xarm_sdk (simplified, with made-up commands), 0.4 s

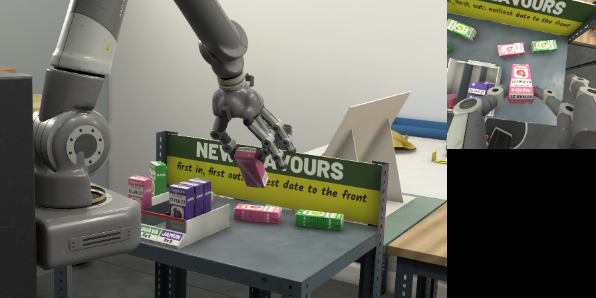R 590 142 216, 39 12 -91, 41 -91 6, 44, tips 0 -36 176, 30 95 176, 0 32 178, -30 95 176. Base. Camera -526 -1129 560, 62 76 -20, 78 -63 3
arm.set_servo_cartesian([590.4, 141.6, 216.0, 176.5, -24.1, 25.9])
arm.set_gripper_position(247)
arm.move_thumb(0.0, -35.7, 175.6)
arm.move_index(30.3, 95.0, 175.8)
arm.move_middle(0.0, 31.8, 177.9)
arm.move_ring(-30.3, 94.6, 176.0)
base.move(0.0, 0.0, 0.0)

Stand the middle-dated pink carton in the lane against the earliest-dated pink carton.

arm.set_servo_cartesian([568.1, 185.4, 243.2, 164.1, -18.0, 61.4])
arm.set_gripper_position(165)
arm.move_thumb(0.0, -23.1, 172.6)
arm.move_index(30.3, 95.0, 175.7)
arm.move_middle(0.0, 11.8, 172.0)
arm.move_ring(-30.3, 94.7, 175.9)
base.move(-0.1, 0.0, 0.0)
